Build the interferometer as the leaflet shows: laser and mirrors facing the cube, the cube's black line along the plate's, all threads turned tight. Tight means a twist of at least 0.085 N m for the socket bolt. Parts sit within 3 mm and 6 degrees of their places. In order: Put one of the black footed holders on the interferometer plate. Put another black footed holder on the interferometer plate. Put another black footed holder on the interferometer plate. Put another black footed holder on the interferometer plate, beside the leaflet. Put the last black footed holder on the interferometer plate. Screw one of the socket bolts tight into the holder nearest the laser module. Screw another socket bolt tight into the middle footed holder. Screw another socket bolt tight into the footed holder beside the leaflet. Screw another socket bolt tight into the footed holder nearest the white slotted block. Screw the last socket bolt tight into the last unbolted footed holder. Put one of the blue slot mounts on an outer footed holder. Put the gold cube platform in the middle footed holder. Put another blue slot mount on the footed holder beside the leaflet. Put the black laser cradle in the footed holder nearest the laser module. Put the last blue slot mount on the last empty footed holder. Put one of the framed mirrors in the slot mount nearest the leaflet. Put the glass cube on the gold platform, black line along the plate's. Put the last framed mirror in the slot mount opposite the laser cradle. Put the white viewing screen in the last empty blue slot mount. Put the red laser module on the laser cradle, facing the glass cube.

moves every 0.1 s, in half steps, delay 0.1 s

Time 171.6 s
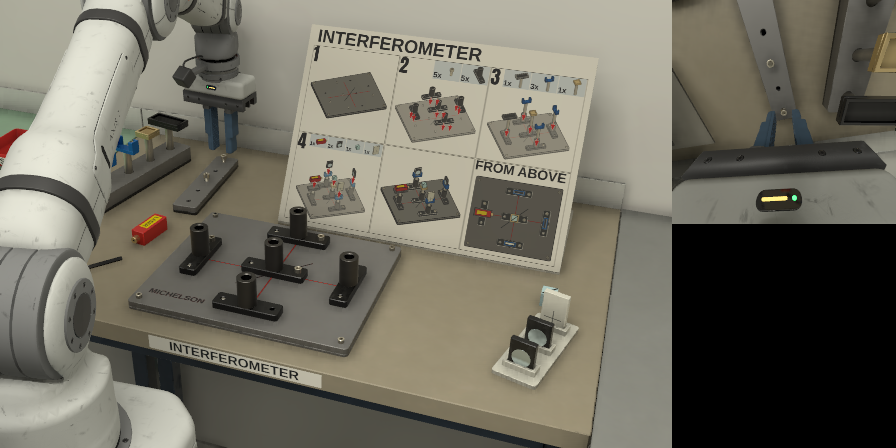C530 R456659585500600499409500541023e444570499

hold
R500504500
R501510499
R501514499
R501514499
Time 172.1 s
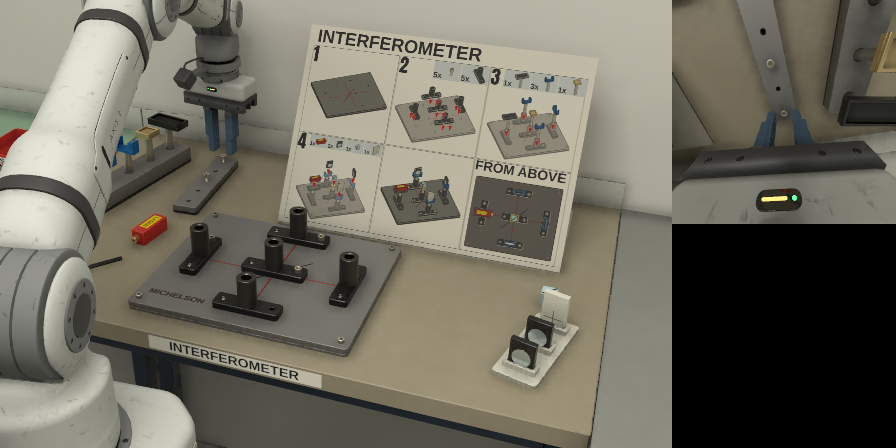C530 R456660585500600500409500541023e444570499

R499514499
R499512499
R500508500
hold
R500500500
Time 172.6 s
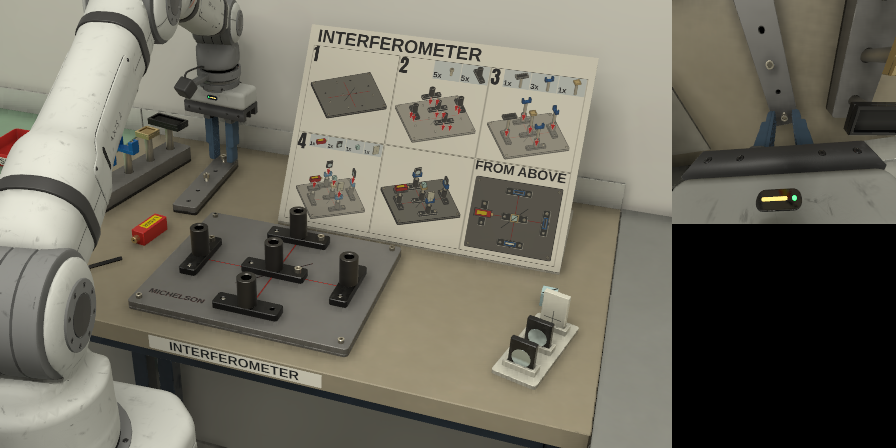C530 R456663585500600500409500541023e444571499

R499500499500500500477
hold
hold
hold
hold
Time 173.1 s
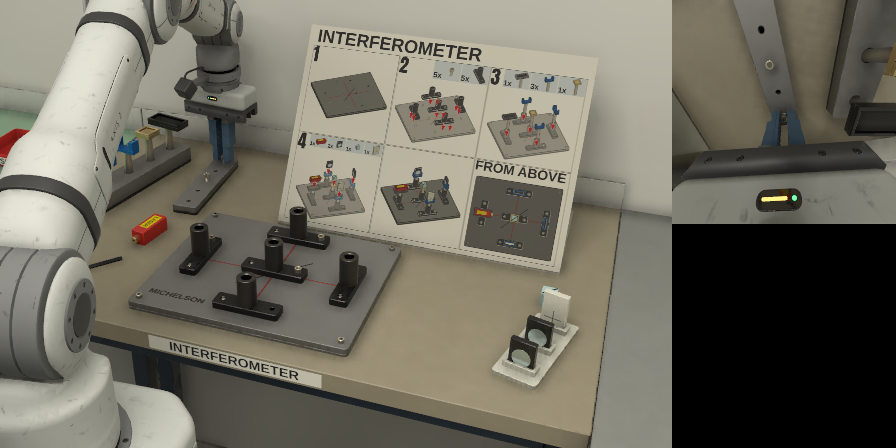C530 R456663585500600500409500541009e444571499

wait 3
R500486500
R500472500
R503456497500498500500
R506452492500492500500
R517446474500476500500
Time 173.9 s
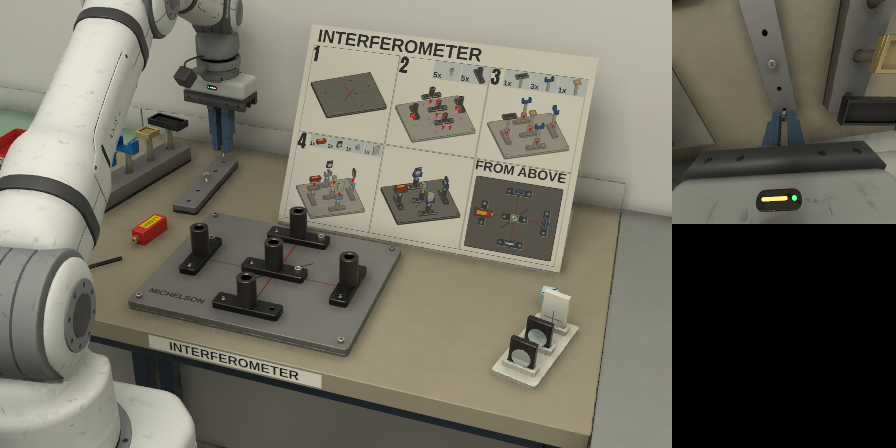C530 R457657585500600500408500540008e444569498

R529446452500460500500
R544444430500440500500
R553446413500426500500
R559454405499418499500
R559460402499414499500
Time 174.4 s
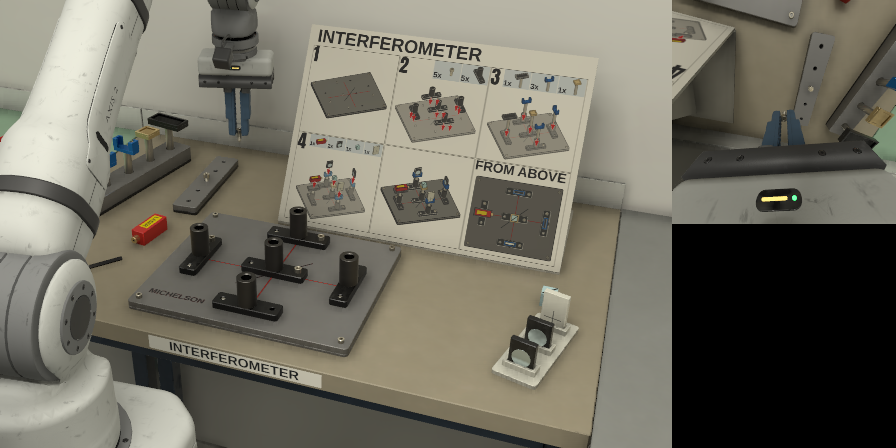C530 R466644570499600500400499495008e448553487

R560474403499414499500
R560484403499414499500
R559496402499414499500
R558502403500414500500
R559512405500414500500
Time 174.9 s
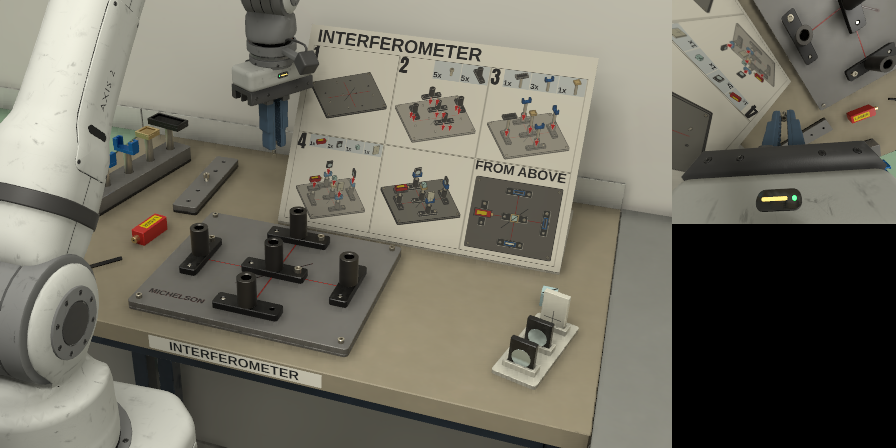C530 R481640545500600500430500428008e453538470

R560518403499414499500
R560526403499414499500
R559530402499414499500
R559536402499416499500
R558542403499416499500
